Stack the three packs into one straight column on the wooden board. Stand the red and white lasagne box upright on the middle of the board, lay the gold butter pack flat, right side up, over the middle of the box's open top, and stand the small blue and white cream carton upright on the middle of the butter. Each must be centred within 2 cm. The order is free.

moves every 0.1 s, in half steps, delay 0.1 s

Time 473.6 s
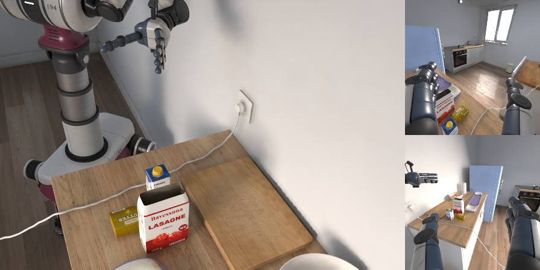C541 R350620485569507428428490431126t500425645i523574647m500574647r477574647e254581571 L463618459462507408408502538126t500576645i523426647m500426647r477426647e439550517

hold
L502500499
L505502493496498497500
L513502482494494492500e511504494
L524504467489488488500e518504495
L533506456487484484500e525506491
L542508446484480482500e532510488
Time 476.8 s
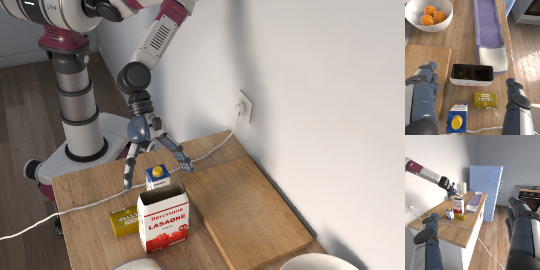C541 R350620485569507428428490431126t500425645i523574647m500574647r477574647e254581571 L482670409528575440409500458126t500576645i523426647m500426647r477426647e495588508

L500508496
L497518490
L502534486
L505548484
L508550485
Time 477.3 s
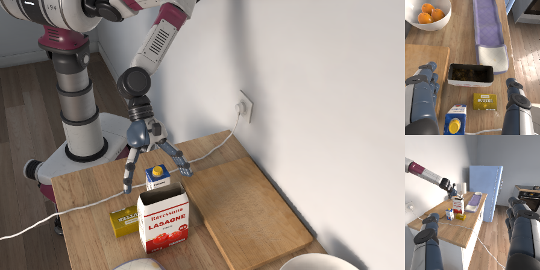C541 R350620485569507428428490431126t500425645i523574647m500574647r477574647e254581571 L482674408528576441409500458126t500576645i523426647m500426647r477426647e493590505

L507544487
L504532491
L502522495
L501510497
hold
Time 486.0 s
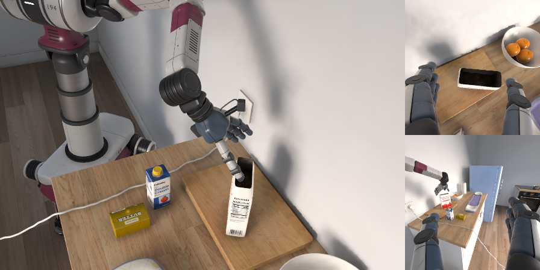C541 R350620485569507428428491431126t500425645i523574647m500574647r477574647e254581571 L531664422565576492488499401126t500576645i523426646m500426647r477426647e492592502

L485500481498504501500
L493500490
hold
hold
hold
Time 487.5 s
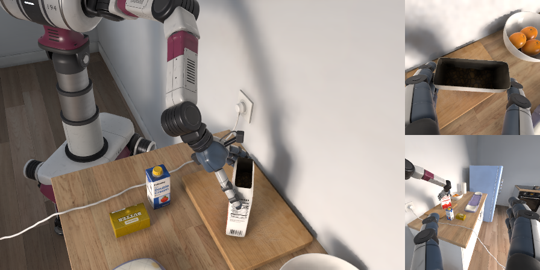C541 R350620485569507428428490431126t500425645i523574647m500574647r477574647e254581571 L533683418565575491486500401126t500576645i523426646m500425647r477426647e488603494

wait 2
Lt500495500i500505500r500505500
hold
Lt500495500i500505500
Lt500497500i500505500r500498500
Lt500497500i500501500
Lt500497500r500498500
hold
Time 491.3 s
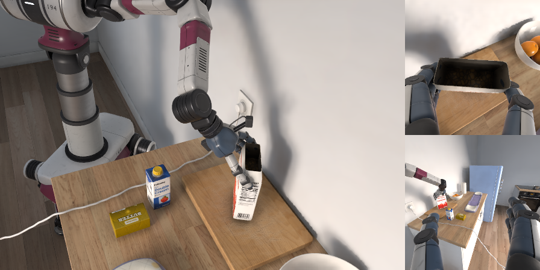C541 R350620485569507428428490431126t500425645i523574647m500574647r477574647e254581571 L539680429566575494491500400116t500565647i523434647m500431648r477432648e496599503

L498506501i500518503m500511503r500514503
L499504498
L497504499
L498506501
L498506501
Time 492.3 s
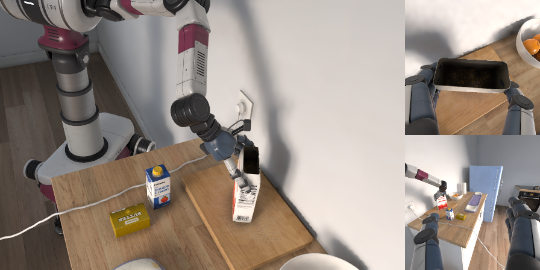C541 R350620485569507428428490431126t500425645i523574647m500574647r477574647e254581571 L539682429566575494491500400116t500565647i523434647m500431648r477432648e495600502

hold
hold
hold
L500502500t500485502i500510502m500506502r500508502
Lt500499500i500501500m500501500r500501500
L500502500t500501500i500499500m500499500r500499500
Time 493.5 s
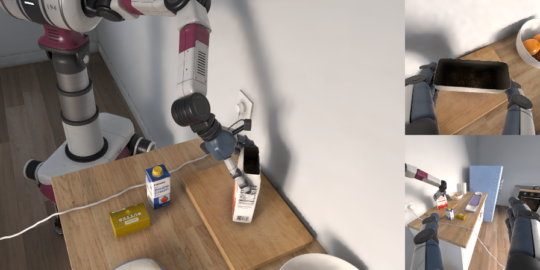C541 R350620485569507428428490431126t500425645i523574647m500574647r477574647e254581571 L538682429566575494491500400125t500571646i523428647m500428647r477428647e496600502

L446460505m500503502r500502501
L430450505m500501500r500501500
L421444505501498502500t500503499i500498499m500498499r500499499
L415440497501494502500t500504499r500497499
L413442489501490502500t500505499m500496499
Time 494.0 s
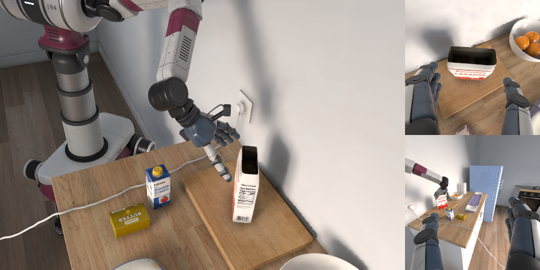C541 R350620485569507428428490431126t500425645i523574647m500574647r477574647e254581571 L523671430566575494491500400123t500570647i523428647m500430648r477430648e493591504

L407458478500486504500t500503499i500499500
L404474471500484504500r500499499
L401492471500484504500
L398504470500484504500t500501499
L399518471500484504500
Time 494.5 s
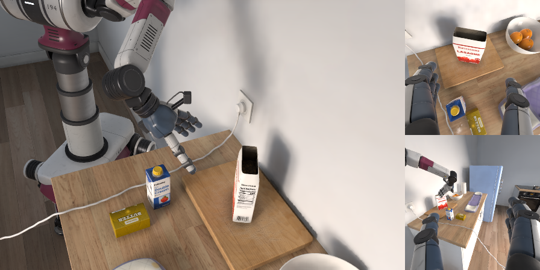C541 R350620485569507428428490431126t500425645i523574647m500574647r477574647e254581571 L498661424564577501503499400126t500575646i523426646m500426647r477427647e478585495

L402530472500482504500
L409542473500482504500
L416554474499482503500
L425568478499482503500
L433578481498482505500
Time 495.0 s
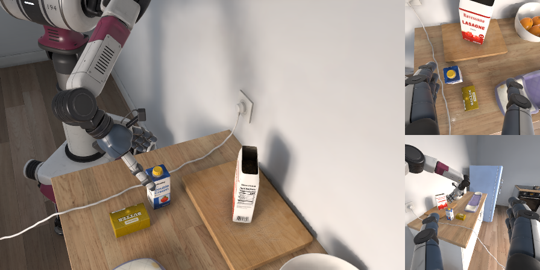C541 R350620485569507428428490431126t500425645i523574647m500574647r477574647e254581571 L473670417561579512520499402126t500575645i523426647m500426647r477426646e458594481

L446586483498482505500
L456592485497484504500
L467592488497486504500
L475586491499486503500
L484572495499490503500
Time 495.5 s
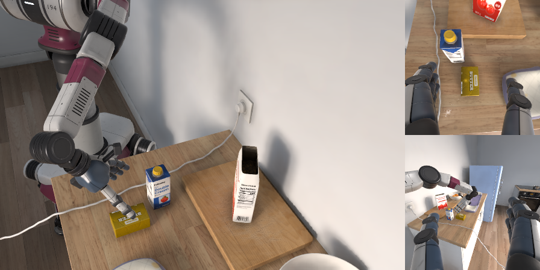C541 R350620485569507428428490431126t500425645i523574647m500574647r477574647e254581571 L459694413555581521536499407126t500576645i523426647m500426647r477426646e443616472

L488558495499492503500
L491540496
L495528498498498501500
hold
L500504500
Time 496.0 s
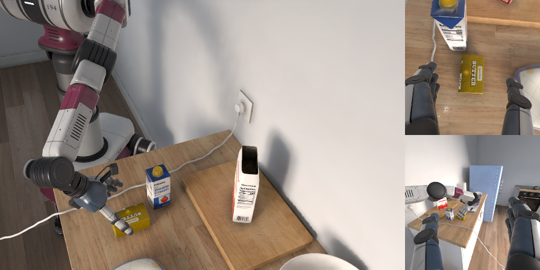C541 R350620485569507428428490431126t500425645i523574647m500574647r477574647e254581571 L455708412552582524542500409126t500576645i523426647m500426647r477426646e436632471

hold
hold
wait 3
L502500499
hold
hold
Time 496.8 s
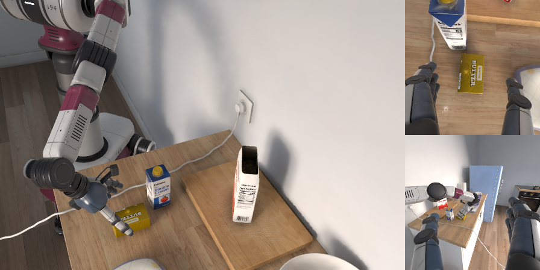C541 R350620485569507428428490431126t500425645i523574647m500574647r477574647e254581571 L456708412552582524542500409126t500576645i523426647m500426647r477426646e436633471

hold
L502508504t500492500i500509500m500508499r500509500
L505520504t500488500i500512500m500512499r500513500
L510532506t500489500i500511500m500510499r500512500
L513540507t500491500i500511500m500511500r500511500
L514542506502500499500t500493500i500511500m500512500r500512500
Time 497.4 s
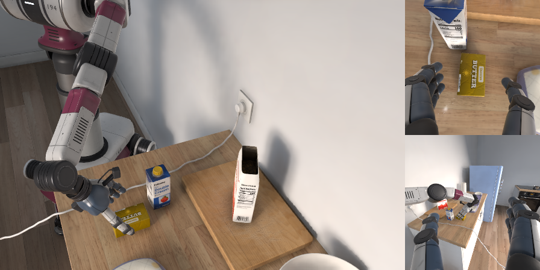C541 R350620485569507428428490431126t500425645i523574647m500574647r477574647e254581571 L457712413552582524542500409110t500565645i523438647m500437647r477439647e437635472

L512536505t500494500i500511500m500512500r500512500
L507526505t500493500i500510500m500510500r500504500
L505516502t500493499i500504500m500505500r500505500
L503508501t500492499i500504500m500504500
L500504500t500496500i500500499m500501500r500501500
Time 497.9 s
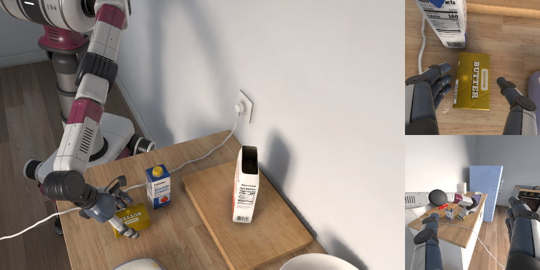C541 R350620485569507428428490431126t500425645i523574647m500574647r477574647e254581571 L459720414553581525542500409086t500556646i523452647m500452647r477451647e436643473

Lt500495500i500505500m500505500r500504500
L500500500t500499500i500501500m500501500r500501500
Lt500496500i500502500m500502500r500502500
Lt500488500i500506500m500506500r500506500
Lt500478498i500512499m500511499r500511499
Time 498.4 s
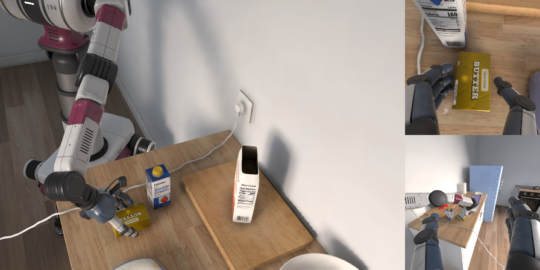C541 R350620485569507428428490431126t500425645i523574647m500574647r477574647e254581571 L459721414553581525542500409077t500551645i523455647m500455647r477454647e436643473

Lt500499500i500503500m500503500r500503500
Lt500498500i500505500m500505500r500505500
Lt500497499i500502500m500502500r500502500
Lt500483497i500508499m500508499r500508499
Lt500473494i500512498m500512498r500512498
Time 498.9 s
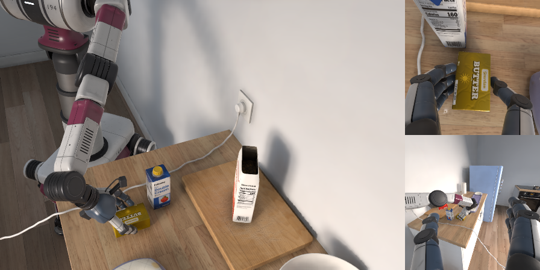C541 R350620485569507428428490431126t500425645i523574647m500574647r477574647e254581571 L459721414553581525542500409060t500540645i523462646m500462647r477462647e436643473

Lt500471492i500515498m500516498r500515498
Li500515498
Lt500471491i500517497m500517497r500517497
Lt500471492
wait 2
L500488500
L500474500
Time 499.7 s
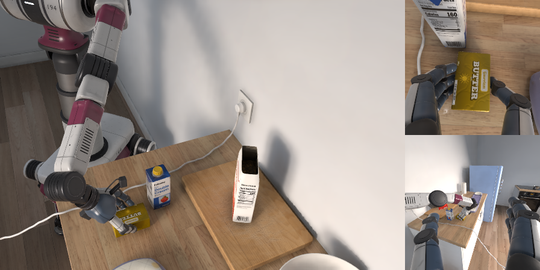C541 R350620485569507428428490431126t500425645i523574647m500574647r477574647e254581571 L459721414553581525542500409056t500537645i523463646m500463646r477463646e436643473

L500452500500502500500
L500430500500504500500
L503410501500504500500
L501398502500506500500e524402503
L505394502500506500500
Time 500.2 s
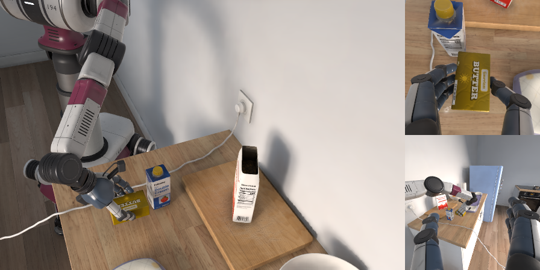C541 R350620485569507428429490431126t500425645i523574647m500574647r477574647e254581571 L460704414553581523539500408056t500537645i523463646m500463646r477463646e442626472

L509392504500506500500
L515394503500508500500
L520394503503510501500
L528396506502510499500
L536400508502512499500
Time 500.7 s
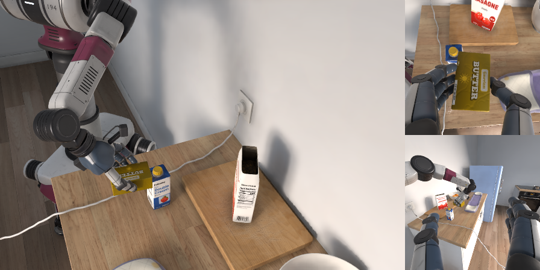C541 R350620485569507428429490431126t500425645i523574647m500574647r477574647e254581571 L464675415555582518532500405056t500537645i523463646m500463646r477463646e450603476

L550408510500514500500
L564418514500514500500
L578434516500514500500
L588448517502514499500
L597462517502514499500
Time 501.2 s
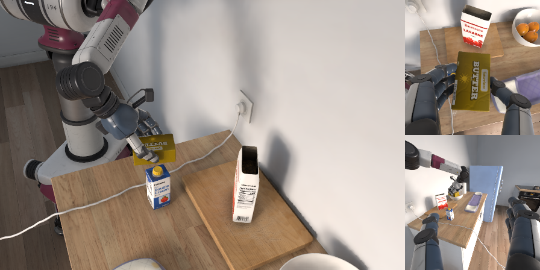C541 R350620485569507428429490431126t500425645i523574647m500574647r477574647e254581571 L480654418556582511519500402056t500537645i523463646m500463646r477463646e464588486

L600472518500514500500e561484543
L602482519499514498500
L603490520499514498500
L603496520500512500500
L605500520502512499500
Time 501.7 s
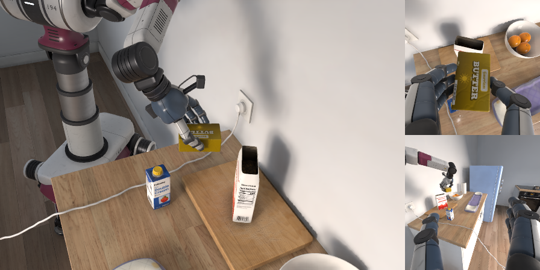C541 R350620485569507428429490431126t500425645i523574647m500574647r477574647e254581571 L508649423557582503506500400056t500537645i523463646m500463646r477463646e481585498

L602508519501512497500
L600516518499512498500
L588528517499512498500
L573540514499510498500
L547548507500508500500
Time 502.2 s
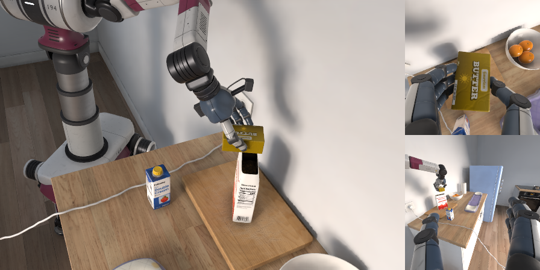C541 R350620485569507428429490431126t500425645i523574647m500574647r477574647e254581571 L534654428558582497494500400056t500537645i523463646m500463646r477463646e496591507

L522546504500506500500
L508536503
L501522502499502498500
L498510501
hold
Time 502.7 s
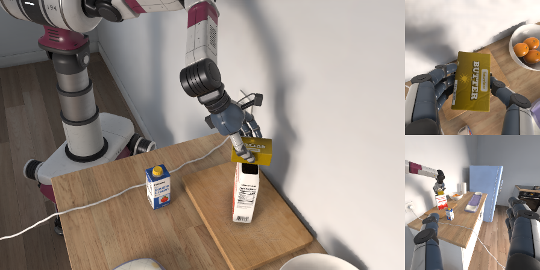C541 R350620485569507428428490431126t500425645i523574647m500574647r477574647e254581571 L539664429558582495490500400056t500537645i523463646m500463646r477463646e500597509

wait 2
L500498500
hold
L500502500
L500506500
L501508502
L501508502
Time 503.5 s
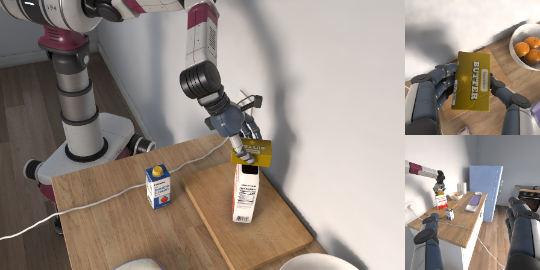C541 R350620485569507428428490431126t500425645i523574647m500574647r477574647e254581571 L539665429558581495490500400056t500537645i523463646m500463646r477463646e500597509

L498508501
L498508501
L498506501
L500506500
L500508500
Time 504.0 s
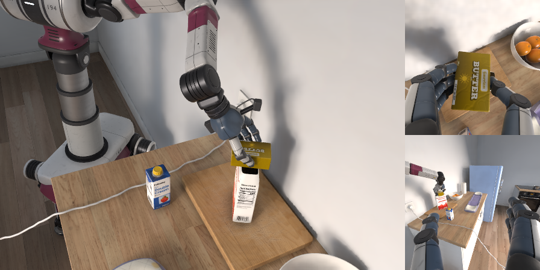C541 R350620485569507428428490431126t500425645i523574647m500574647r477574647e254581571 L539667429558581495490500400056t500537645i523463646m500463646r477463646e500598509

L498508501
L500498500
hold
hold
hold
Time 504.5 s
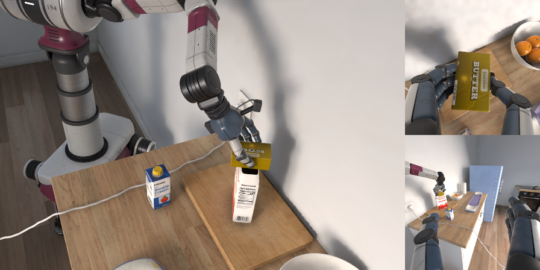C541 R350620485569507428428490431126t500425645i523574647m500574647r477574647e254581571 L539668429558581495490500400056t500537645i523463646m500463646r477463646e500598508

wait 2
L500500500t500481496i500511498m500511498r500511498
Lt500495500i500503500m500503500r500503500
Lt500501500i500499500m500499500r500499500
Lt500502500i500498500m500498500r500498500
Lt500503500i500497500m500497500r500497500
Lt500505500i500495500m500495500r500495500
Lt500515500i500487500m500487500r500487500
Lt500517500i500484500m500484500r500484500
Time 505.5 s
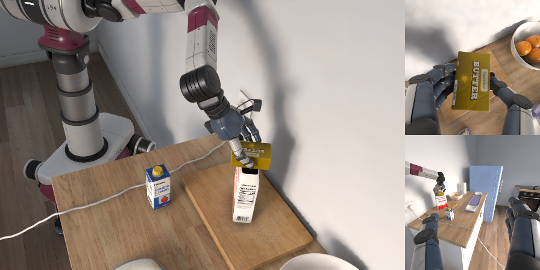C541 R350620485569507428428490431126t500425645i523574647m500574647r477574647e254581571 L539668429558581495490500400066t500542645i523458646m500458647r477458646e500598509

Lr500488500
Lr500491500
Lr500491500
Lr500491499
Lr500491499
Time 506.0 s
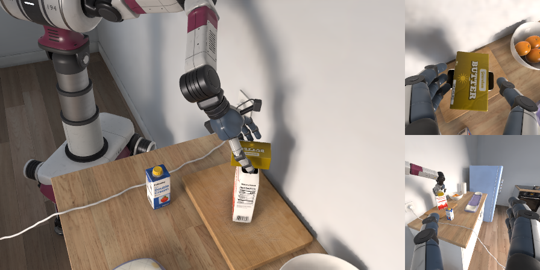C541 R350620485569507428428490431126t500425645i523574647m500574647r477574647e254581571 L539667429558581494490500400095t500557645i523444646m500444647r477448647e500598508

Lr500491499
Lr500491499
hold
Lr500492498
L501500502
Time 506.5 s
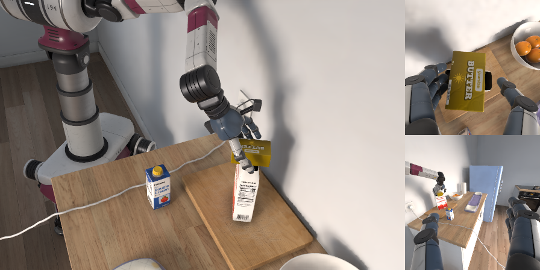C541 R350620485569507428428490431126t500425645i523574647m500574647r477574647e254581571 L539667429558581495490500400096t500557645i523444646m500444647r477444647e500598508

L498494501
L494484501
L488470502r500499500
L476450501r500505501
L460446505500506500500
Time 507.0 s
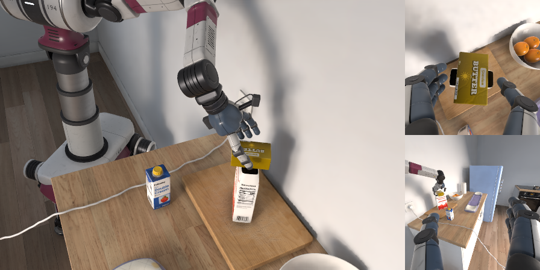C541 R350620485569507428428490431126t500425645i523574647m500574647r477574647e254581571 L537663429558581495490500400096t500557645i523444646m500444647r477438646e500597509

L438470515499520498500r500505501
L423502522499532498500
L418526520498538496500e490448532
L421538521498538496500e458416515
L421540526499538498500e453422509
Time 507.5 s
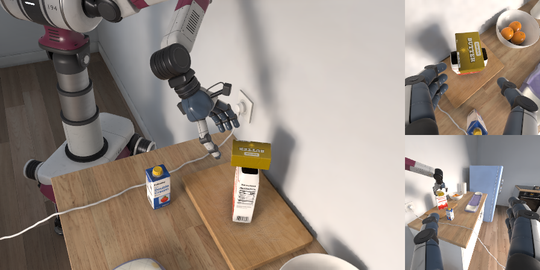C541 R350619485569507428429490431126t500425645i523574647m500574647r477574647e254581571 L519661433557579479466499406096t500558645i523444646m500444647r477444647e501588517

L421540526500538500500e460444505
L424542524500538500500e452450498
L425542521498538501500e439450487
L421540521497538499500e435456480
L422538523499538498500e445470477
